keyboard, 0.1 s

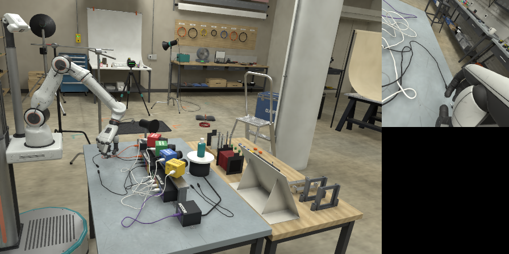R -435 758 1619, 5 100 7, -38 8 -92, 10, tips 24 44 154, 25 89 157, 9 62 105, -14 57 94, -31 56 84. Base. Camera 836, 2 31 95, 100 -8 0

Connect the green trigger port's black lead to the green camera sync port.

> a15 f2 w2 k1 e4
